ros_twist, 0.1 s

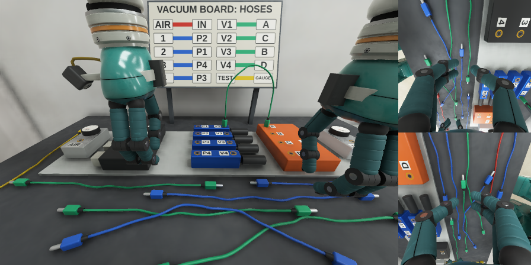R 351 -175 97, -2 5 -100, -100 -1 1, 21, tips 0 -20 145, 12 19 146, -12 19 147. L 395 82 109, 0 -4 -100, 100 -5 0, 21, tips 0 20 145, 12 -19 147, -12 -19 147. Base. Head 0 29. Camera 199 0 248, 88 0 -48, 0 -100 0

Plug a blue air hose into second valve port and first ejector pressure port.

right_twist: {linear: {x: -0.202, y: 0.084, z: -0.020}, angular: {x: -0.63, y: 0.28, z: 0.05}}
right_gripper: {position: 0.021}
right_thumb: {thumb_x: 0.000, thumb_y: 0.000, thumb_z: 0.000}
right_index: {index_x: 0.000, index_y: 0.000, index_z: 0.000}
right_middle: {middle_x: 0.000, middle_y: 0.000, middle_z: 0.000}
left_twist: {linear: {x: -0.160, y: 0.091, z: -0.060}, angular: {x: 0.60, y: 0.21, z: -0.31}}
left_gripper: {position: 0.021}
left_thumb: {thumb_x: 0.000, thumb_y: 0.000, thumb_z: 0.000}
left_index: {index_x: 0.000, index_y: 0.000, index_z: 0.000}
left_middle: {middle_x: 0.000, middle_y: 0.000, middle_z: 0.000}
cmd_vel: {linear: {x: 0.000, y: 0.000}, angular: {z: 0.00}}
head: {pan: 0.00, tilt: 0.00}
